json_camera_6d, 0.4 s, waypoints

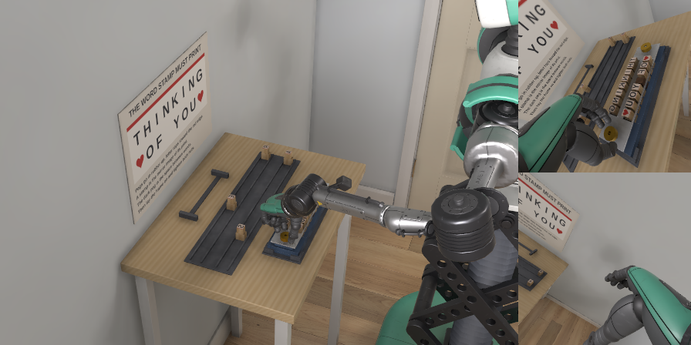R 244 -458 1703, 0 80 60, -93 -23 30, 96, tips 15 -12 123, 21 106 124, 4 106 125, -13 107 122, -28 104 102. L 60 135 1546, 0 79 61, 48 54 -70, 30, tips 15 -24 125, 23 -69 125, 6 -69 126, -10 -41 65, -21 -40 58. Base. Camera 1939, 0 -80 -60
{"right": {"position": [0.244, -0.458, 1.703], "rotation": [-0.379, 0.556, -0.739, -0.925, -0.228, 0.303], "gripper": 0.096, "thumb": [0.015, -0.012, 0.123], "index": [0.021, 0.106, 0.124], "middle": [0.004, 0.106, 0.125], "ring": [-0.013, 0.107, 0.122], "little": [-0.028, 0.104, 0.102]}, "left": {"position": [0.060, 0.135, 1.546], "rotation": [0.878, -0.292, 0.378, 0.478, 0.535, -0.696], "gripper": 0.030, "thumb": [0.015, -0.024, 0.125], "index": [0.023, -0.069, 0.125], "middle": [0.006, -0.069, 0.126], "ring": [-0.010, -0.041, 0.065], "little": [-0.021, -0.040, 0.058]}, "base": [0.000, 0.000, 0.000]}

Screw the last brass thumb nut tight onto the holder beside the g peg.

{"right": {"position": [0.244, -0.458, 1.703], "rotation": [-0.379, 0.557, -0.739, -0.925, -0.229, 0.303], "gripper": 0.096, "thumb": [0.015, -0.012, 0.123], "index": [0.021, 0.106, 0.124], "middle": [0.004, 0.106, 0.125], "ring": [-0.013, 0.107, 0.122], "little": [-0.028, 0.104, 0.102]}, "left": {"position": [0.060, 0.133, 1.546], "rotation": [0.465, -0.532, 0.707, 0.885, 0.291, -0.363], "gripper": 0.030, "thumb": [0.015, -0.024, 0.125], "index": [0.023, -0.069, 0.125], "middle": [0.006, -0.069, 0.126], "ring": [-0.010, -0.040, 0.066], "little": [-0.021, -0.040, 0.059]}, "base": [0.000, 0.000, 0.000]}
